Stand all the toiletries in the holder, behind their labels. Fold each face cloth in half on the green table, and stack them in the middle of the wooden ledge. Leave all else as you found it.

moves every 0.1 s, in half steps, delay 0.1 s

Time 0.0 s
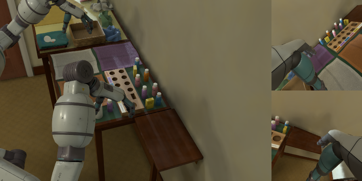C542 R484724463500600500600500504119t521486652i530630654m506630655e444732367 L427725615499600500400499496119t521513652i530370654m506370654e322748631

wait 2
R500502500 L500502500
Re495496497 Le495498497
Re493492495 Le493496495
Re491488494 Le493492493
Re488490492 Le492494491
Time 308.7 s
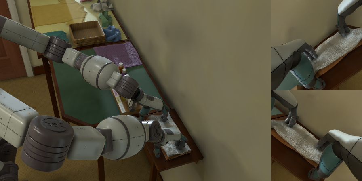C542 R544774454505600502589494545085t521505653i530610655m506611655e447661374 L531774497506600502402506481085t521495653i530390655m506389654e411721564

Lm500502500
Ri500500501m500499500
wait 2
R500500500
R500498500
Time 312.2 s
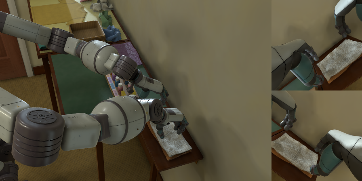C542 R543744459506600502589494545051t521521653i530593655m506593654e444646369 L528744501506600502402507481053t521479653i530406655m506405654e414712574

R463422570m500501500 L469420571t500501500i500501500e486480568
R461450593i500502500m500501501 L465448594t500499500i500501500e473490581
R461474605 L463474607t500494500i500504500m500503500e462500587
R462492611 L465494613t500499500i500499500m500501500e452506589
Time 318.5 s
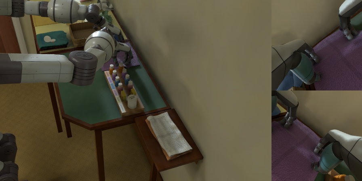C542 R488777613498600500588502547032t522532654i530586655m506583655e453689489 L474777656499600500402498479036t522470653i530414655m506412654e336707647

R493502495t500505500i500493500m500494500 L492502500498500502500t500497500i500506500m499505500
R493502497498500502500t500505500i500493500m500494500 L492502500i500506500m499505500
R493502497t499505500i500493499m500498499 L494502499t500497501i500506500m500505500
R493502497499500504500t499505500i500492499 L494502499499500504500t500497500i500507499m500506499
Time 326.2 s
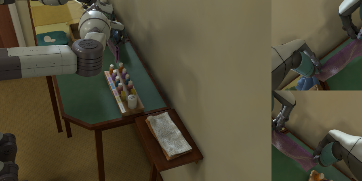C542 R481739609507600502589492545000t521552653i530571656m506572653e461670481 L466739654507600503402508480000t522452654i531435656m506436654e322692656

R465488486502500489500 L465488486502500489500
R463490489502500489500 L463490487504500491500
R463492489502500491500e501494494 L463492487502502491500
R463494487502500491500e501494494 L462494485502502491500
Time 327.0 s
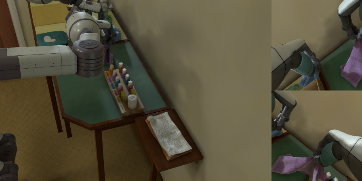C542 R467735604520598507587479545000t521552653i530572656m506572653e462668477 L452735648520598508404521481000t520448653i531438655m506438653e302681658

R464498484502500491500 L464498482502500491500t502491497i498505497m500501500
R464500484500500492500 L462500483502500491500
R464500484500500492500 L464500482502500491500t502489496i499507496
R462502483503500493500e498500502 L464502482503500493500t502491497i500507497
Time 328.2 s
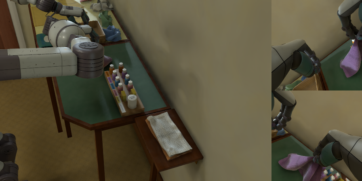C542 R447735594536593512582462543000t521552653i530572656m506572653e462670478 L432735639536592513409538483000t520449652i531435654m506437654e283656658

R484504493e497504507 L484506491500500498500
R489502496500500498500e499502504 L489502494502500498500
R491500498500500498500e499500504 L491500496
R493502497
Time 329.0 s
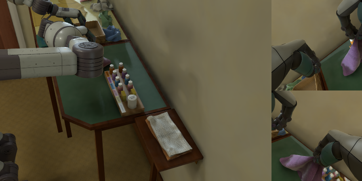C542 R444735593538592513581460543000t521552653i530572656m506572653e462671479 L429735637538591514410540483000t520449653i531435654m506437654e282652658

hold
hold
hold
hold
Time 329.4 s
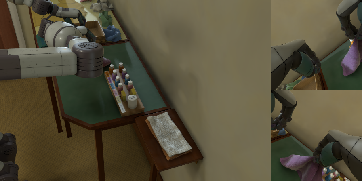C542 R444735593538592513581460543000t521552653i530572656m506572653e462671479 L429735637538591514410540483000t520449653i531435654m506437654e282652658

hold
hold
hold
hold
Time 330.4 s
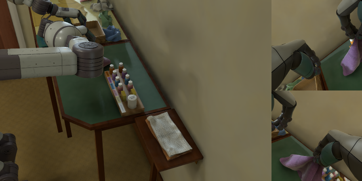C542 R444734593538592513581460543000t521552653i530572656m506572653e462670479 L428735637538591514410540483025t521464654i531420656m505417657e282651658

R493484497 L492494500498500500500t500514499m500490498
R491480496500502502500 L490492500t500506499i499497499
R491478496 L488490500498502502500m500498499
R489476496500500502500e500484502 L484488499
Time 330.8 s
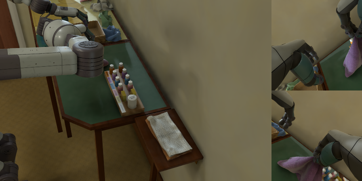C542 R442731592538592513582461542000t521552653i530572656m506572653e462670479 L426733637538592513410540483060t521482653i530402655m506402655e281647657

R487474496 L482488499498500502500
R485472495498500502500 L482490499498500502500
R485474495 L482490499
R485474495 L482490499498500502500
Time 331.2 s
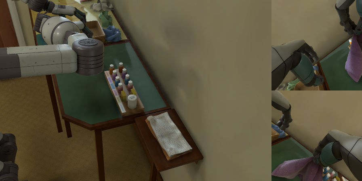C542 R439726591536592512582462543000t521552653i530572656m506572653e462667479 L423731637537592512409538483059t521482653i530402654m506402654e279640656

R483474495500500502500 L480490500498500502500
R482474493e500484502 L482490499
R482474491498500502500e501480504 L481490497500500502500
R482474493 L479490498
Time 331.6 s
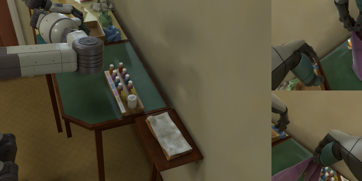C542 R436721590535593512582463543000t521552653i530572656m506572653e462664479 L419729637536593512409537483059t521482653i530402654m506402654e277634655

R480478492498500502500 L479492498499500504500
R482476491 L482490499
R480478492498500502500 L482492499
R482480493 L482492499
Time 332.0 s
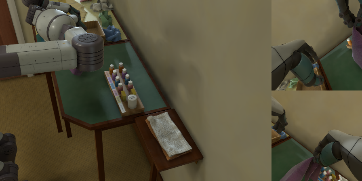C542 R433717588534593512583464543000t521552653i530572656m506572653e462663480 L415728636534593511408536483059t521482653i530402654m506402654e276629653

R482482493 L483494497498500502500
R485486495500500502500 L485496497
R487488494 L487496498
R491490496 L490496500
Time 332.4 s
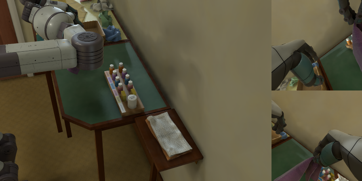C542 R429713587533594512583465543000t521552653i530572656m506572653e462662480 L412726636533594511408535483059t521482653i530402654m506402654e274625651

R493492497498500500500
R494496499e499490504 L494498501
R496498499 L496500501
hold
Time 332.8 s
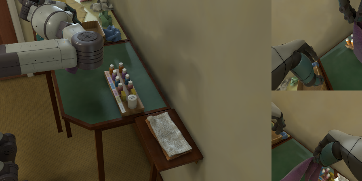C542 R427711586533594511583466543000t521552653i530572656m506572653e462661481 L411726636533594511408535483059t521482653i530402654m506402654e273624651

L500502498500500502500
L500500500
hold
hold
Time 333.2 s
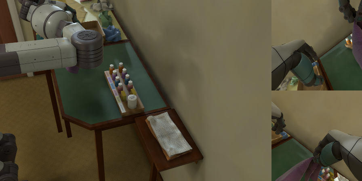C542 R427711586533594511583466543000t521552653i530572656m506572653e462661481 L410726636532594511407534483059t521482653i530402654m506402654e273623651

hold
hold
hold
hold
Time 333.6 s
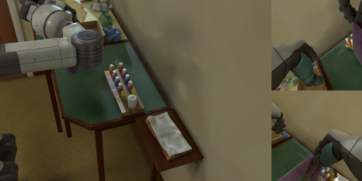C542 R427711586533594511583466544000t521552653i530572656m506572653e462661481 L410726636532594511407534483059t521482653i530402654m506402654e273623651

hold
hold
hold
hold
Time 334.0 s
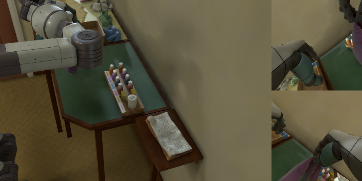C542 R427711586533594511583466543000t521552653i530572656m506572653e462661481 L410726636532594511407534483059t521482653i530402654m506402654e273623651

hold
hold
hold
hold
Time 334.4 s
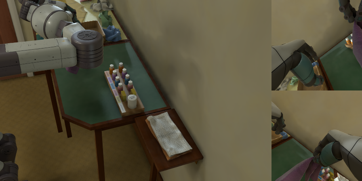C542 R427711586533594511583466544000t521552653i530572656m506572653e462661481 L410726636532594511407534483059t521482653i530402654m506402654e273623651

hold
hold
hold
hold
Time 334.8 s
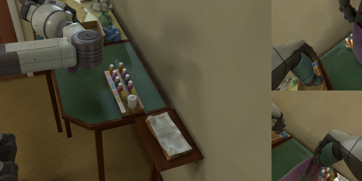C542 R427711586533594511583466544000t521552653i530572656m506572653e462661481 L410726636532594511407534483059t521482653i530402654m506402654e273623651

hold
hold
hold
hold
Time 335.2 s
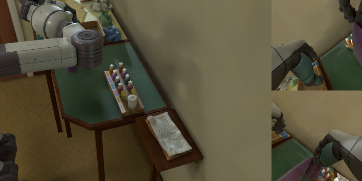C542 R427711586533594511583466544000t521552653i530572656m506572653e462661481 L410726636532594511407534483059t521482653i530402654m506402654e273623651

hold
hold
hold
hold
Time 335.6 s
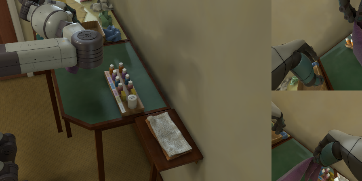C542 R427711586533594511583466544000t521552653i530572656m506572653e462661481 L410726636532594511407534483059t521482653i530402654m506402654e273623651

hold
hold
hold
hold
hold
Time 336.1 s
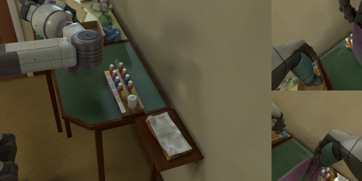C542 R427711586533594511583466544000t521552653i530572656m506572653e462661481 L410726636532594511407534483059t521482653i530402654m506402654e273623651

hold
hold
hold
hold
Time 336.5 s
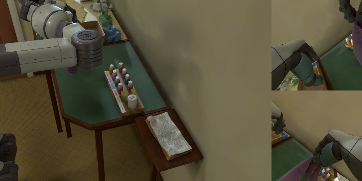C542 R427711586533594511583466544000t521552653i530572656m506572653e462661481 L410726636532594511407534483059t521482653i530402654m506402654e273623651

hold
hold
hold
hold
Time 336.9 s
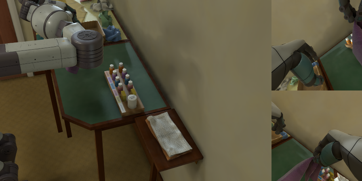C542 R427711586533594511583466544000t521552653i530572656m506572653e462661481 L410726636532594511407534483059t521482653i530402654m506402654e273623651

L500500498i500499500m500499500
R502502498 L501500496t500504500i500496500m500496500
R503504495 L503500493t500507500i500492500m500492500
R504506491500500502500 L504502491t500510500i500491500m500491500
R506508489 L504502489i500493500
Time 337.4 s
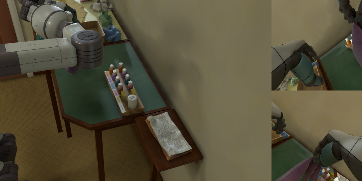C542 R427712586533594511583466544000t521552653i530572656m506572653e462661480 L410726635532594511407534483069t521487653i530397655m506397654e274624651

R508510486 L506504487
R507512484 L507504482498500502500
R507514482500500502500 L506504478
R510516478 L508504476
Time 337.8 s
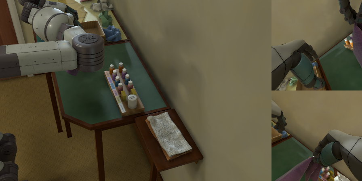C542 R429714583532594511584467543000t521552653i530572656m506572653e463662477 L411726633532594511407533483080t521492653i530392654m506392654e275625652

R513516473e509502472 L509506474
R513516471498500502500 L511506471500500502500
R512516469 L510508469
R512514467499500504500 L510506469498500502500
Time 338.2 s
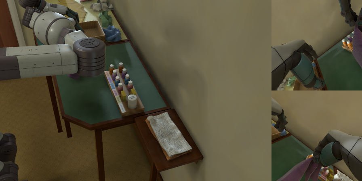C542 R431717578530595511584468543000t521552653i530572656m506572653e465664470 L413727627531595510407532483080t521492653i530392654m506392654e278630654

R514514467 L510508469498500502500
R514512467498500502500e507502462 L512508469499500504500
R512514465498500502500e507498462 L510508469
R512512467 L510506469
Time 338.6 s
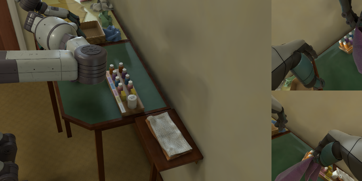C542 R434720571529595510585470544000t521552653i530572656m506572653e467665462 L415729621529595510406530482080t521492653i530392654m506392654e280638656

R512514465498500502500 L510508469
R512514465498500502500 L510508468498500502500
R512514465 L510508469
R512514467498500502500e503500461 L510508469
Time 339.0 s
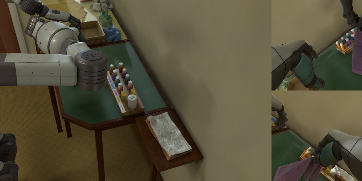C542 R436722565527596510585471544000t521552653i530572656m506572653e467666456 L417730615528596509406529482080t521492653i530392654m506392654e281645657

R512516467e503498461 L510510469500500502500
R512514467498500502500e502500459 L510510469
R512518465e502506459 L510512469498500502500
R512516467501500504500e500504459 L510510468498500502500
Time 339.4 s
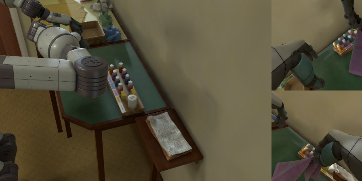C542 R438726558526596509585473544000t521552653i530572656m506572653e468666448 L419732609526596509406528482080t521492653i530392654m506392654e283657658

R512516467 L510508468
R512516467498500502500 L510508469500500502500
R512518467498500502500 L511510471500500502500
R510518469 L510512469
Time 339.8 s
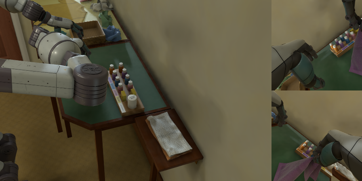C542 R440729551525597509586474544000t521552653i530572656m506572653e468667440 L421734603525596508405526482080t521492653i530392654m506392654e286670658

R510520469e497504462 L510512469500500502500
R512520469498500502500e497500462 L510510469500500502500
R512518467e496500460 L510508469498500502500
R510518468499500504500e496506458 L510510469
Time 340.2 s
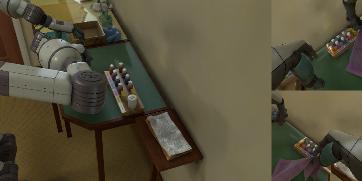C542 R442733545523597509586475544000t521552653i530572656m506572653e467668432 L423736597524597508405525482080t521492653i530392654m506392654e290682656

R510518468e492506461 L510510469498500502500
R510520468e492504461 L508510470
R512518469500500502500 L508510470500500502500
R510518469 L508512470500500502500
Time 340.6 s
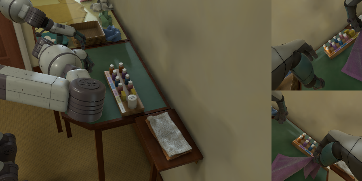C542 R445737538522597508587477544000t521552653i530572656m506572653e466670421 L425738590522597507405523481080t521492653i530392654m506392654e296695653

R511516471498500502500 L509510472500500502500
R507516474 L510508476500500502500
R508514478 L508508480500500502500
R506512480e496498478 L507506482
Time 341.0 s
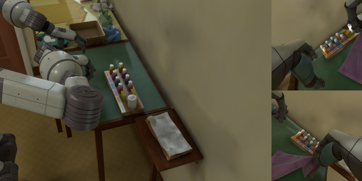C542 R446740533520598507587478545000t521552653i530572656m506572653e464671414 L427740585521598507404522481080t521492653i530392654m506392654e301703650

R505510485500500502500 L505506485
R504506487 L504504487
R504504489 L502504491498500502500
R502504491 L501502494
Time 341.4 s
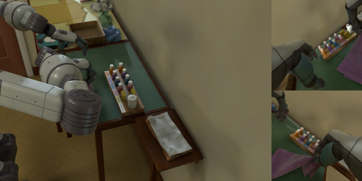C542 R447742529520598508587479545000t521552653i530572656m506572653e463670411 L428741582521598507404522481080t521492653i530392654m506392654e304707649

L501502496
hold
hold
L500500500
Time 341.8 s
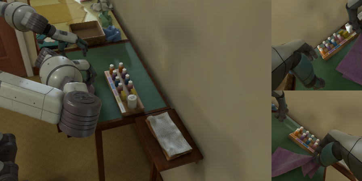C542 R448742529520598508587479545000t521552653i530572656m506572653e463671410 L428742581520598506404520481080t521492653i530392654m506392654e304707649

hold
hold
R502502500 L499502496t500494500i500504500m500503500
L500506492500498500500t500493500i500505500m500505500
R502502498498498500500 L499510486500496502500i500505500
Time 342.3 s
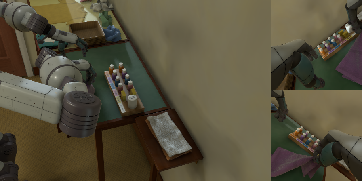C542 R448743529520598508587479545000t521552653i530572656m506572653e463671410 L428742581520598506404521481076t521490653i530394654m506393654e304708649

R502502498498494500500 L499514482498494502500t500496500i500505500m500505500
R502504498498492502500 L497520474499492504500i500502500m500501500
R503506495500492502500 L496528468499490504500t501492500i500505500m500502500
R503506495500490502500 L494532460499486506500t500501500i500501500m500500501
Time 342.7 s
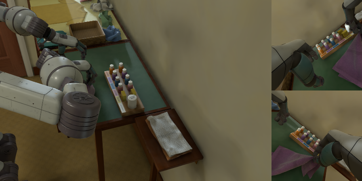C542 R448743528518598507586480548000t521552653i530572656m506572652e463670409 L427745577517598506405518477066t521485653i530399654m506398654e307714646

R503506495500488502500 L496534456497484507500t500495500i500505500m500503500
R504506497498488502500 L495536452497484507500t500503500i500499500m500501500
R505506495498488502500e494484481 L495538452497484507500
R503506495498488502500 L495540452498484509500
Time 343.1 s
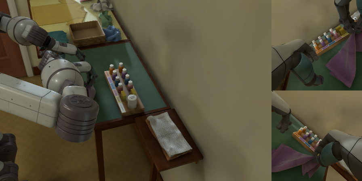C542 R449745527517598508582482555000t521552653i530572656m506572652e462669405 L426752568513599506407514466061t521482653i530401655m506400654e313726637

R503504495500488502500 L497540452498482509500
R503508495498488502500 L499544453498484509500
R507508495498488502500 L502542455497486507500
R507510495498490502500 L503538463499490504500e523536459
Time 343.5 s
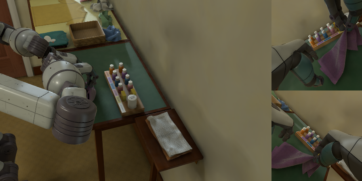C542 R449746527515599508577483561000t521552653i530572656m506572652e461667401 L425760558507600504411508456064t522484653i530400654m506400654e319739626

R505510495500490502500 L504534469499492504500e520528466
R503506495500492502500 L505528475499494504500e515522473
R503504495500494502500 L504522479497494505500e510518476
L502516487e505512485
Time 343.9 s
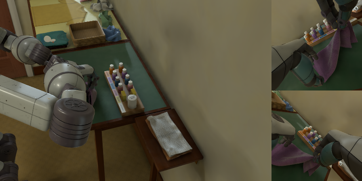C542 R450748525513599509573485566000t521552653i530572656m506572652e459665397 L426767552503600503413504450064t522484653i530400654m506400654e323746617

R500504500500498500500 L500510492500496500500e504508489
R500502500500498500500 L501506496500498500500e501506496
L502500500
hold
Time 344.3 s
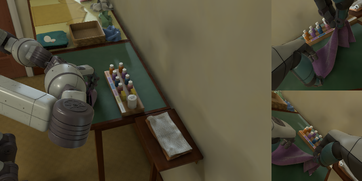C542 R450748525513599509572485567000t521552653i530572656m506572652e459665396 L426769551503600502414504449064t522484653i530400654m506400654e324747616

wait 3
L500502500
L500504500
L500508500
L500510500
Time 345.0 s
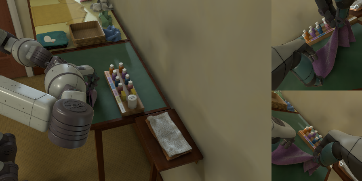C542 R450748525513599509572485567000t521552653i530572656m506572652e459665396 L426769551503600503414504449064t522484653i530400654m506400654e324747616

L498514500
L498516500
L500518500
L500520498
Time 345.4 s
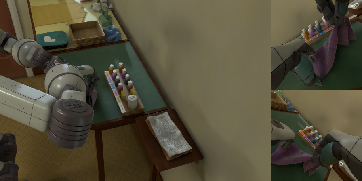C542 R450748525513599509572485567000t521552653i530572656m506572652e459665396 L426772551503600503414504449064t522484653i530400654m506400654e322747616

L500518498
L498514500
L500508500
L500506500
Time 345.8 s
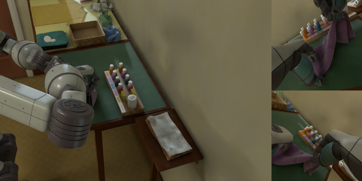C542 R450748525513599509572485567000t521552653i530572656m506572652e459665396 L426775551503600503414504449064t522484653i530400654m506400654e321748615

hold
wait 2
Lt500496500i500503500m500503500
Lt500495500i500505500m500505500
L495500497t500495500
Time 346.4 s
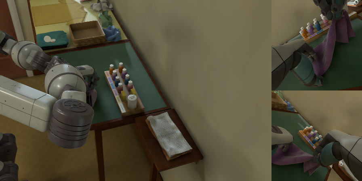C542 R450748525513599509572485567000t521552653i530572656m506572652e459665396 L426776551503600503414504449062t522483653i530401655m506401654e320748615

L493502493500500498500t500496500i500505500m500505500
L490502492t500496500i500505500m500505500
L488500492t500495500m500502500
L486500490t500488498i500508499m500504499
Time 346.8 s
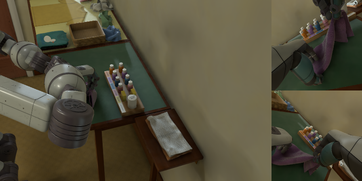C542 R450748525513599509572485567000t521552653i530572656m506572652e459665396 L425776550504600503414505449053t522478653i530405655m506405654e319748615

L484502489t500501500i500501500m500501500
L483502487t500499500i500502500m500502500e500502498
L483500487t500497500i500504500m500503500e500502498
L486500489t500502500i500499500m500501500e497502496
